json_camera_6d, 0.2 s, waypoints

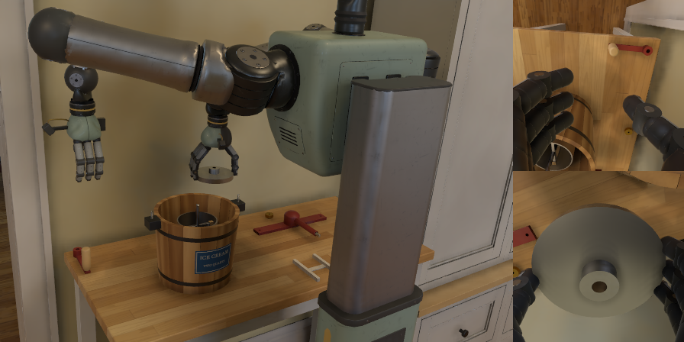R -128 1 1615, -9 92 38, -95 4 -32, 111, tips 0 -64 146, 23 61 147, 0 64 147, -23 60 147. L -432 -2 1346, -7 94 33, -53 -32 79, 45, tips 0 32 145, 23 -31 147, 0 -31 147, -23 -31 147. Base. Camera 806, 6 -94 -35
{"right": {"position": [-0.128, 0.001, 1.615], "rotation": [0.311, 0.390, -0.867, -0.946, 0.039, -0.322], "gripper": 0.111, "thumb": [0.000, -0.064, 0.146], "index": [0.023, 0.061, 0.147], "middle": [0.000, 0.064, 0.147], "ring": [-0.023, 0.060, 0.147]}, "left": {"position": [-0.432, -0.002, 1.346], "rotation": [-0.845, 0.120, -0.522, -0.531, -0.319, 0.785], "gripper": 0.045, "thumb": [0.000, 0.032, 0.145], "index": [0.023, -0.031, 0.147], "middle": [0.000, -0.031, 0.147], "ring": [-0.023, -0.031, 0.147]}, "base": [0.000, 0.000, 0.000]}

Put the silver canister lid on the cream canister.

{"right": {"position": [-0.135, 0.000, 1.555], "rotation": [0.311, 0.385, -0.869, -0.947, 0.044, -0.320], "gripper": 0.096, "thumb": [0.000, -0.047, 0.147], "index": [0.023, 0.052, 0.148], "middle": [0.000, 0.056, 0.149], "ring": [-0.023, 0.051, 0.149]}, "left": {"position": [-0.433, -0.002, 1.346], "rotation": [-0.845, 0.120, -0.522, -0.531, -0.320, 0.785], "gripper": 0.045, "thumb": [0.000, 0.032, 0.145], "index": [0.023, -0.031, 0.147], "middle": [0.000, -0.030, 0.146], "ring": [-0.023, -0.030, 0.147]}, "base": [0.000, 0.000, 0.000]}
